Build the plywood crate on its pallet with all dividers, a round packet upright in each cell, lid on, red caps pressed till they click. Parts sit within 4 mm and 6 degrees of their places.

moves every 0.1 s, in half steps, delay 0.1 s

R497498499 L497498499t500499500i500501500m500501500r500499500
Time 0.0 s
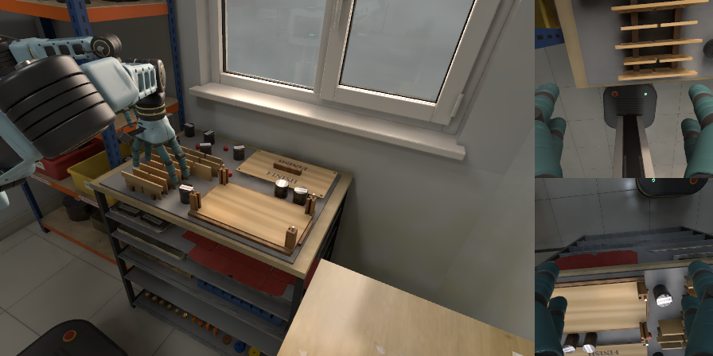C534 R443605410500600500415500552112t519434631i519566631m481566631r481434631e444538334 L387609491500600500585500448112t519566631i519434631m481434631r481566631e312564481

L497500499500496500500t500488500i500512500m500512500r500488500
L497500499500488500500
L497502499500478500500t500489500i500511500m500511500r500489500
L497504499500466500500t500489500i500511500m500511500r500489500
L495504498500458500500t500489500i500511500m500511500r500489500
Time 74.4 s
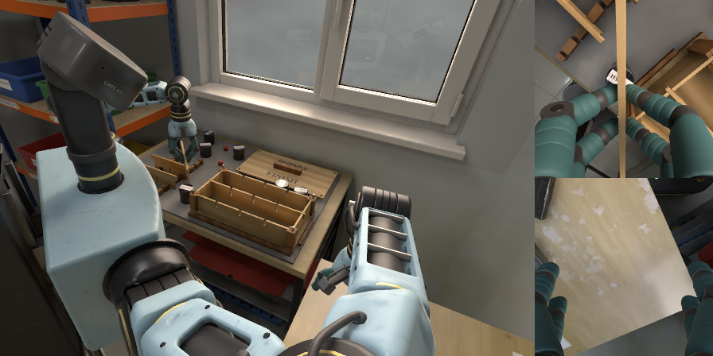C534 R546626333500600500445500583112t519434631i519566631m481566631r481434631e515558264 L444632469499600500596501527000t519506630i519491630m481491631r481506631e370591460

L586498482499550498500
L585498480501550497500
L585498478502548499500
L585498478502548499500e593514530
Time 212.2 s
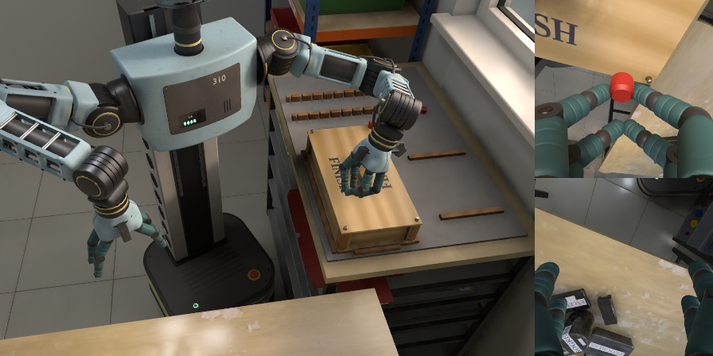C547 R435695383500600500584500554112t519434631i519566631m481566631r481434631e367627416 L553700429469594486544501410016t518514630i519482631m481494627r481506628e577678507

L475548450
L487552478
L497540495
hold
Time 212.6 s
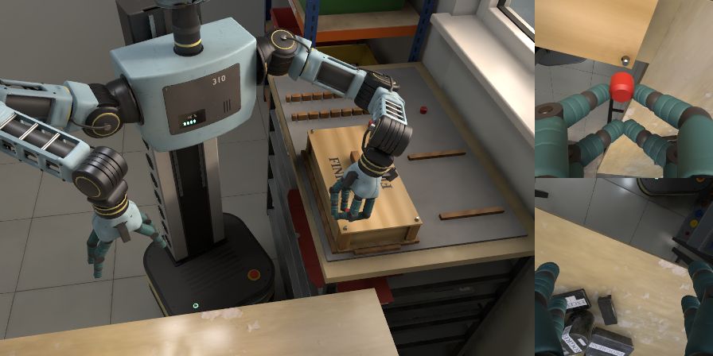C547 R435695383500600500584500554112t519434631i519566631m481566631r481434631e367627416 L547707418469594487542501409016t518514630i519482631m481494627r481506628e574681497

hold
hold
hold
hold
hold
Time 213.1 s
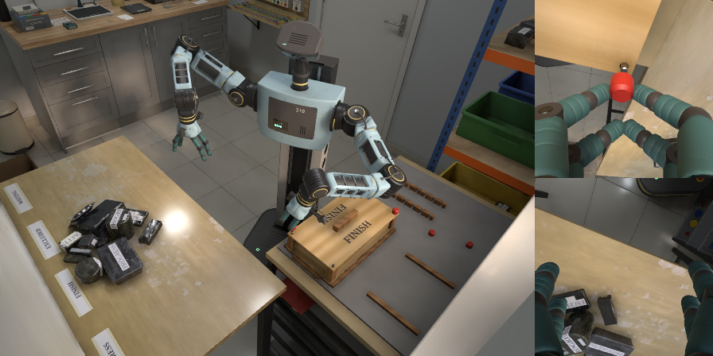C541 R434710529500600500591500459112t519434631i519566631m481566631r481434631e424643604 L525725455471594518447500415016t518514630i519482631m481494627r481506628e606697477

hold
L503498500
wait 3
L501508501
L500516500
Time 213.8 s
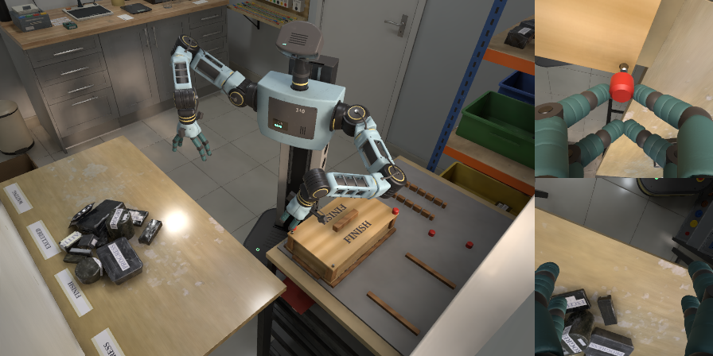C541 R434710529500600500591500459112t519434631i519566631m481566631r481434631e424643604 L525725455471594518447500415016t518514630i519482631m481494627r481506628e606697477

L500522500501500499500
L499522501
L499520501
L500518500
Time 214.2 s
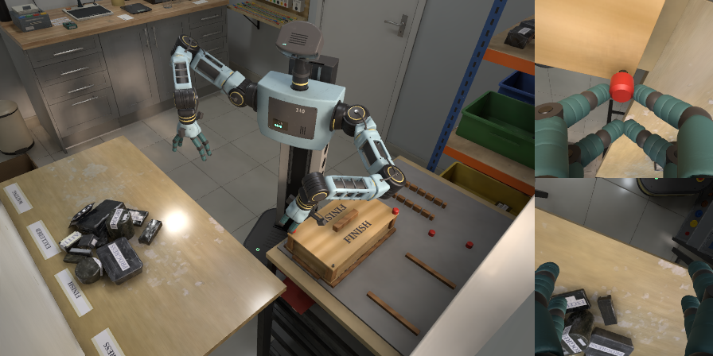C541 R434710529500600500591500459112t519434631i519566631m481566631r481434631e424643604 L525729455472594519447501415016t518514630i519482631m481494627r481506628e606698477

L501514501
L501512501
hold
hold
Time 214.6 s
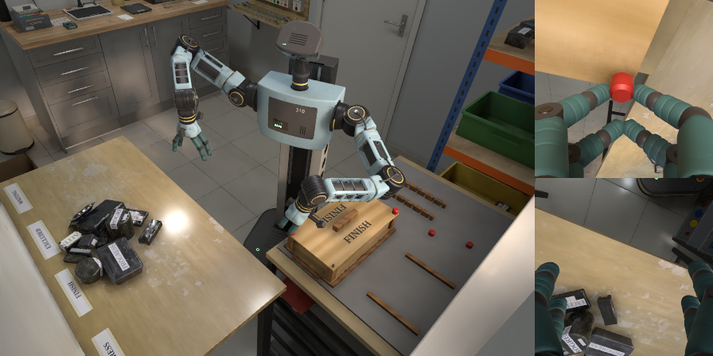C541 R434710529500600500591500459112t519434631i519566631m481566631r481434631e424643604 L525731454472594519447501415016t518514630i519482631m481494627r481506628e606699478

hold
Lt500493498i500513495m500504498r500496498
L501496501t500498499i500504498m500501499r500498499
L501486501t500501500i500499500m500499500r500501500
L503476503t500503500i500497500m500497500r500503500
L505468507t500505500i500495500m500495500r500505500
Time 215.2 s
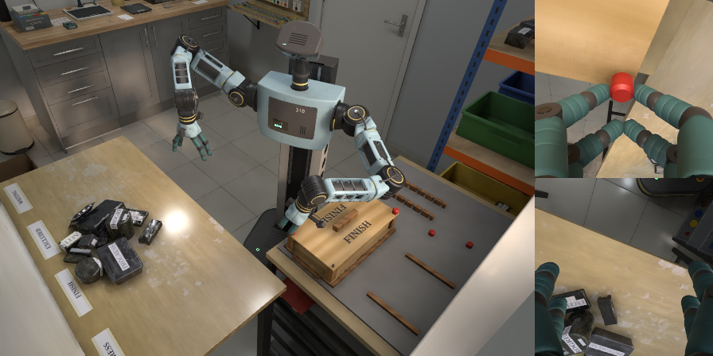C541 R434710529500600500591500459112t519434631i519566631m481566631r481434631e424643604 L525731454472594519447501415018t518515631i519481631m481493628r481507628e606699478

L508468512t500510500i500490500m500487502r500514502
L514476520t500508500i500494500m500486503r500514503
L520488531i500499500m500488502r500512502
L520500529m500492501r500508501
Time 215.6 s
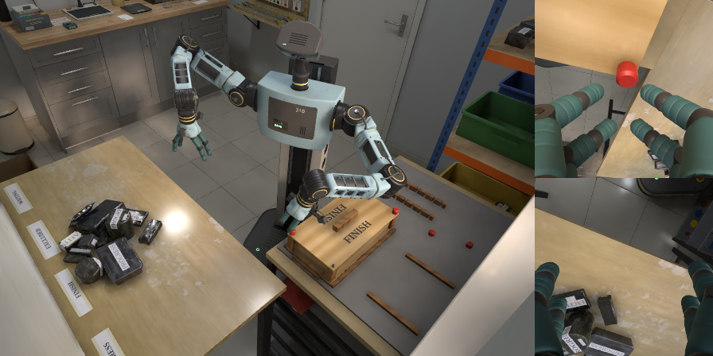C541 R434710529500600500591500459112t519434631i519566631m481566631r481434631e424643604 L526726456472594519447501415034t518524631i519473631m481483629r481517629e607698477

L514508523m500496501r500504501
L508512512r500503501
L502516507m500499501
L500520506
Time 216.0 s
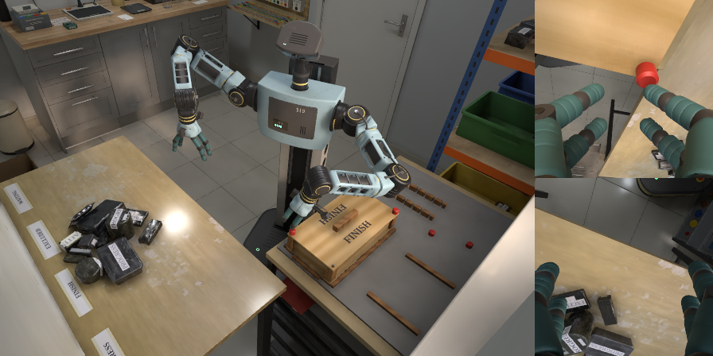C541 R434710529500600500591500459112t519434631i519566631m481566631r481434631e424643604 L528727460472594519447501415034t518525631i519475631m481476631r481525631e611698479

L499522504
L499526504t501500501
L499528504
hold
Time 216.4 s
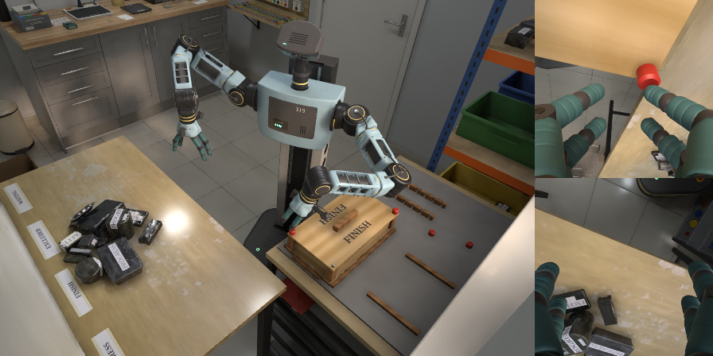C541 R434710530500600500591500459112t519434631i519566631m481566631r481434631e424643604 L528728460471594517447499415035t518526630i519475631m481475631r481525631e611698479

Lt501500502
hold
Lt501500503
hold
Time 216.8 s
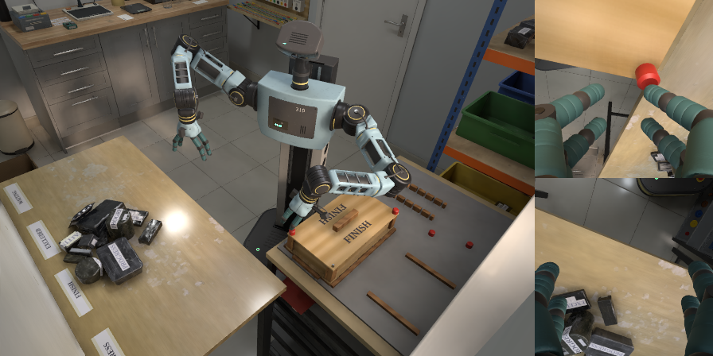C541 R434710530500600500591500459112t519434631i519566631m481566631r481434631e424643604 L528728460471594515447497415034t518525630i519475631m481475631r481525631e611699479

L502526504
L502524504
L503518503
L503508503
L504498501t501500502
L504484501
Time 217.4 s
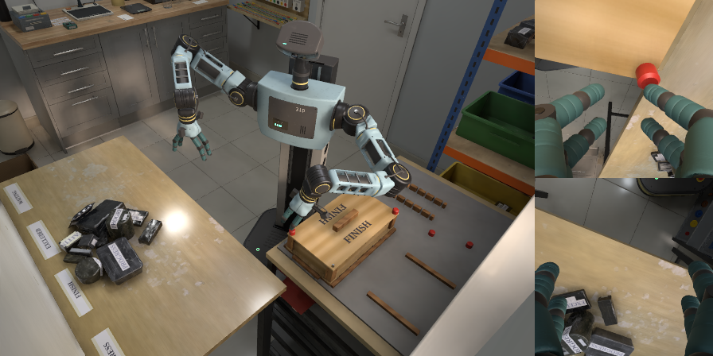C541 R434710530500600500591500459112t519434631i519566631m481566631r481434631e424643604 L528728460471594515447498415034t518525631i519475631m481475631r481525631e611698479

L504470501
L510452501
L520440502503496500500t500500499
L546448503500490500500t499500498
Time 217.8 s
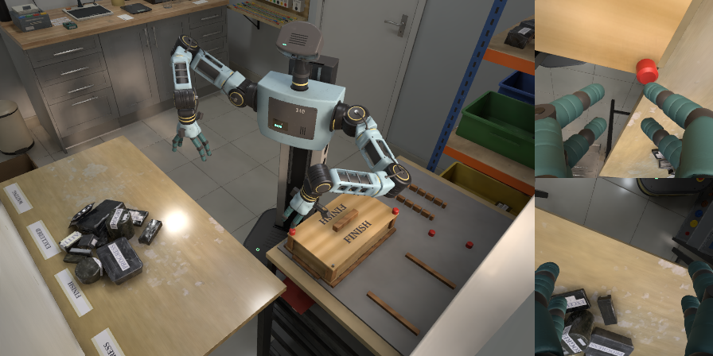C541 R434710529500600500591500459112t519434631i519566631m481566631r481434631e424643604 L529723460472594518447501415034t519525633i519475631m481475631r481525631e611696478

L577474501500482500500
L606498501500476500500
L628512501500472500500
L636518500500470500500
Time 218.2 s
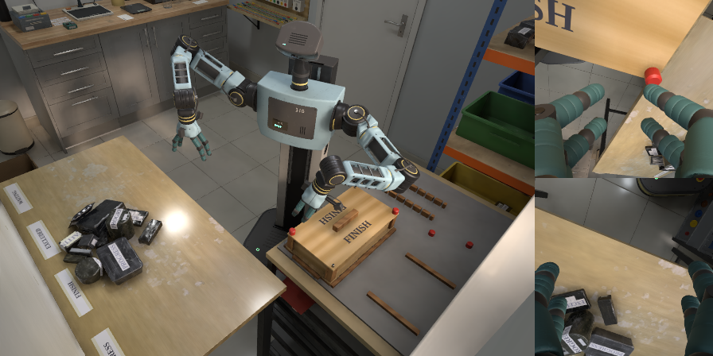C541 R434710529500600500591500459112t519434631i519566631m481566631r481434631e424643604 L539718460470594516455501411034t518525631i519475631m481475631r481525631e620694482

L639518503501468499500
L639520503501468499500
L638520502501468499500
L638520502500468500500
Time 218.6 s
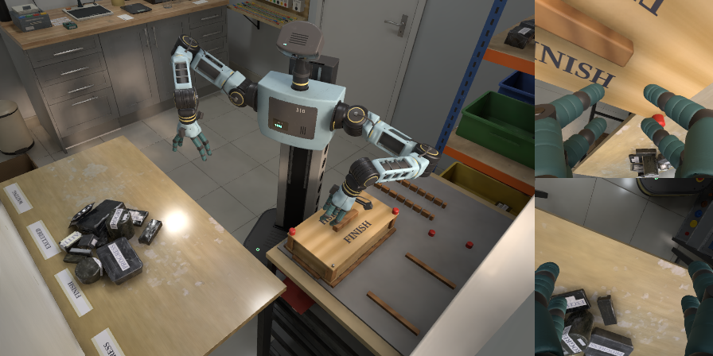C541 R434710529500600500591500459112t519434631i519566631m481566631r481434631e424643604 L561721459467594510472500404034t518525631i519475631m481475631r481525631e640686497

L639518500500468500500
L640518501500468500500
L640518501500468497500
L640518501500468497500e512442583
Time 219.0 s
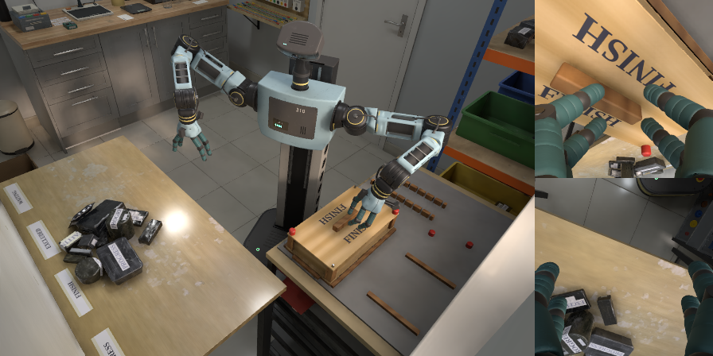C541 R434710529500600500591500459112t519434631i519566631m481566631r481434631e424643604 L584725459465594504490501401034t518525631i519475631m481475631r481525631e651669516

L639518500500468497500
L638520502499468499500
L638520502499468499500
L638520502499468499500
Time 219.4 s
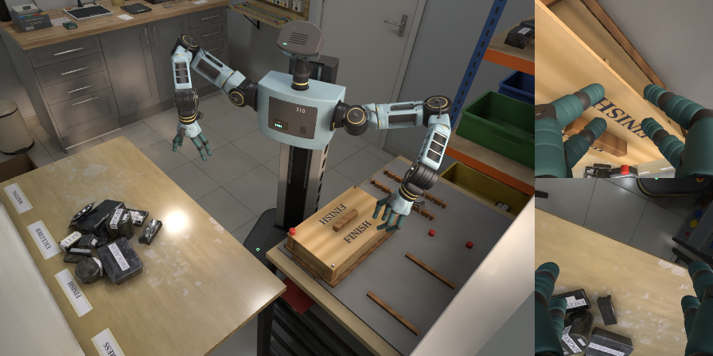C541 R434710529500600500591500459112t519434631i519566631m481566631r481434631e424643604 L607728458465594498508501400034t518525631i519475631m481475631r481525631e653660530

L638518502501466499500
L638520502501466499500
L639520503500468497500e503504518
L638520502500468497500e504510511
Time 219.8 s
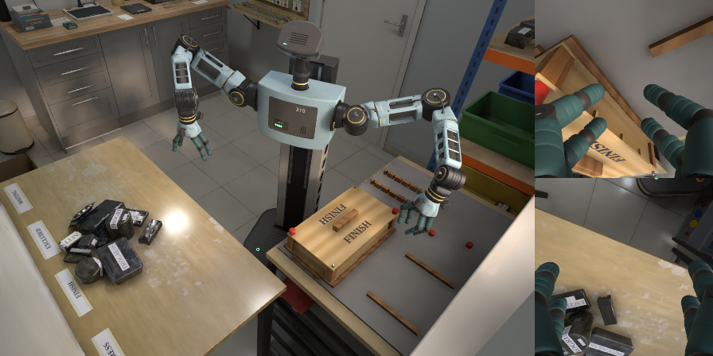C541 R434710529500600500591500459112t519434631i519566631m481566631r481434631e424643604 L630731458466594491527501404034t518525631i519475631m481475631r481525631e653658536

L636520503500468497500e504514501
L636520503500468497500e505518491
L636520500499468499500
L636520500499468499500
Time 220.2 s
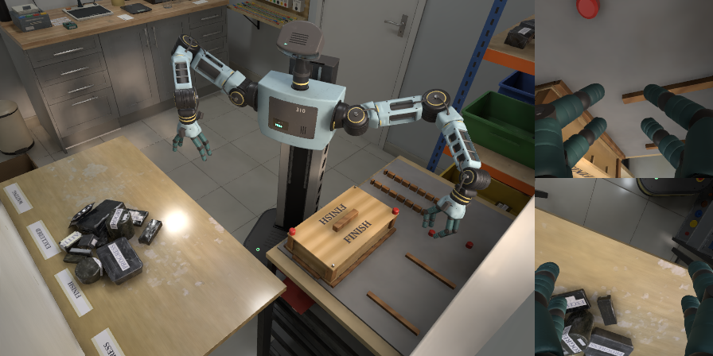C541 R434710529500600500591500459112t519434631i519566631m481566631r481434631e424643604 L654735458469594485544501410034t518525631i519475631m481475631r481525631e654660537

L636520500500468497500
L628520501500468497500
L615520500500472497500
L588528500500478497500
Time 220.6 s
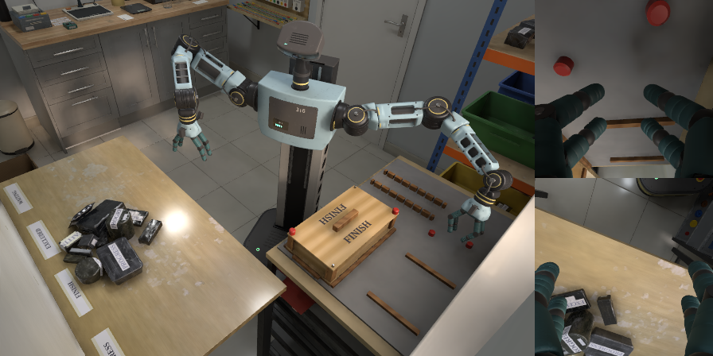C541 R434710529500600500591500459112t519434631i519566631m481566631r481434631e424643604 L677738457472594479560500420034t518525631i519475631m481475631r481525631e654665532

L554542500
L525544498
hold
L501512501501498499500
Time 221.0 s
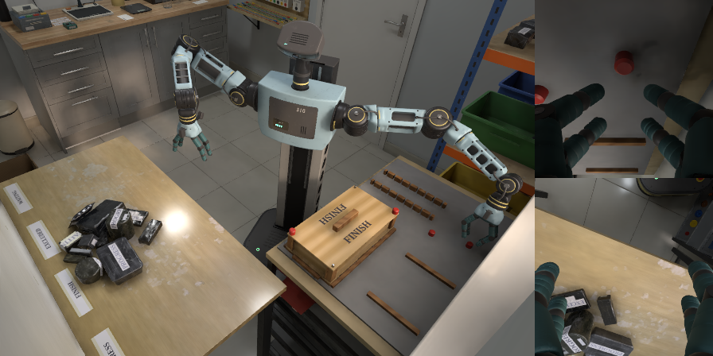C541 R435710529500600500591500459112t519434631i519566631m481566631r481434631e424643604 L688744457474594477567500426034t518525631i519475631m481475631r481525631e654671525

L499502501
hold
hold
hold
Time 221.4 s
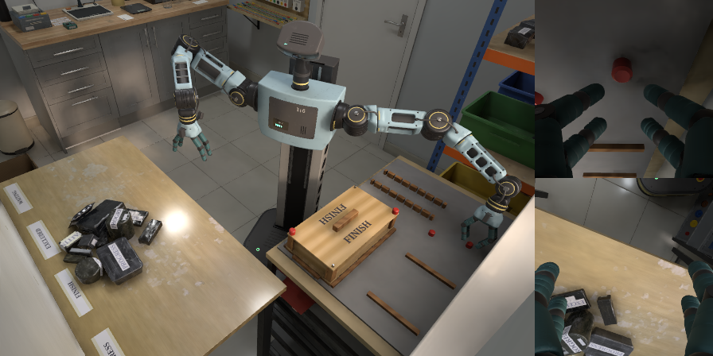C541 R434710529500600500591500459112t519434631i519566631m481566631r481434631e424643604 L689746457475594477568500427034t518525631i519475631m481475631r481525631e654671524

hold
L496498502
L495498503
hold
L497498503
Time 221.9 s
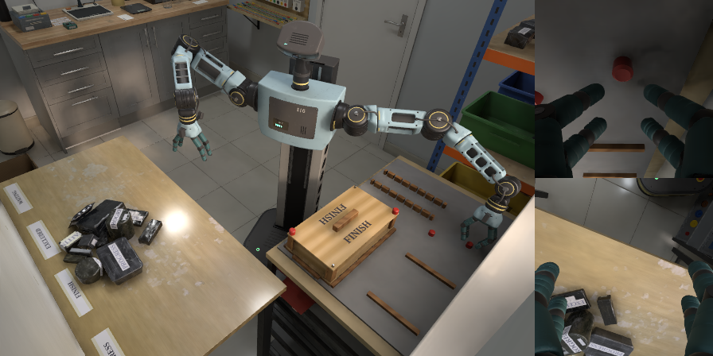C541 R434710529500600500591500459112t519434631i519566631m481566631r481434631e424643604 L688746457475594477568500427034t518525631i519475631m481475631r481525631e654671525

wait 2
L499506501
L499514501
L499522501
L499526501
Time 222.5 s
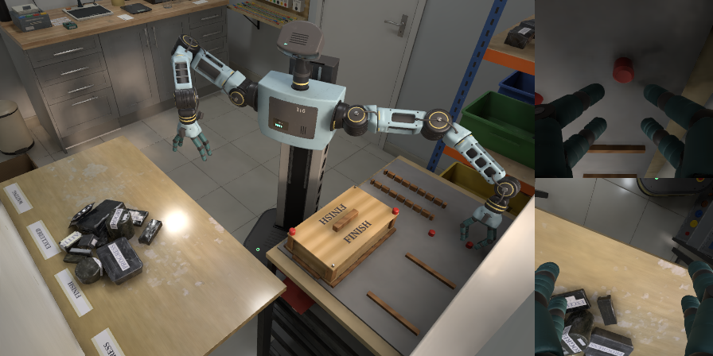C541 R434710529500600500591500459112t519434631i519566631m481566631r481434631e424643604 L688747457475594477568500427034t518525631i519475631m481475631r481525631e654672524

L500526503
L500522503
L497514503
hold
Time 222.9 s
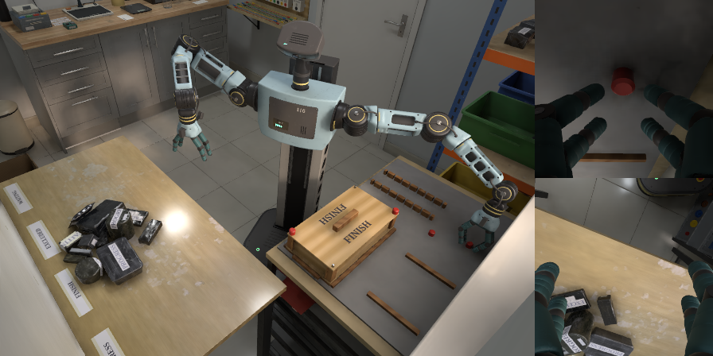C541 R434710529500600500591500459112t519434631i519566631m481566631r481434631e424643604 L688752457475594477568500427034t518525631i519475631m481475631r481525631e654673523

hold
L500498503
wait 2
Lt500489500i500511500m500511500r500489500
L499500501t500493498i500511497m500512497r500488497
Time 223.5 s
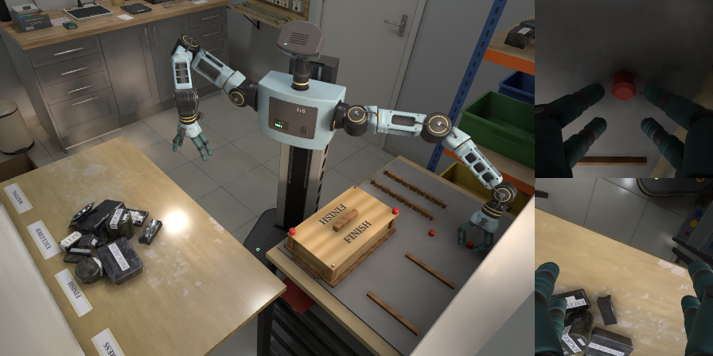C541 R434710529500600500591500459112t519434631i519566631m481566631r481434631e424643604 L688753457475594477568500427034t518525631i519475631m481475631r481525631e654674523

L499502501t500497500i500503500m500504500r500496500
Lt500496500i500504500m500504500r500496500
L500502503t500489497i500514496m500514495r500486495
Lt500478490i500531484m500531483r500469483
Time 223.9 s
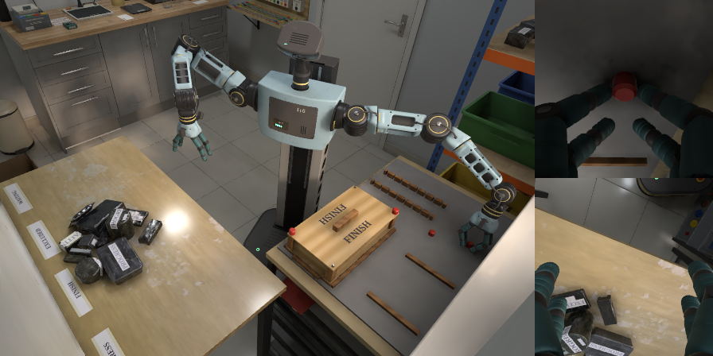C541 R434710529500600500591500459112t519434631i519566631m481566631r481434631e424643604 L688753457475594477568500427021t518519631i519482630m481483631r481517631e654674522

Lt500472484i500540473m500538473r500462473
L499498501499500501500t500476487i500537476m500525482r500475482
L499496501t500477489i500536478m500524484r500476484
L499492501t500479490i500535479m500523485r500477485
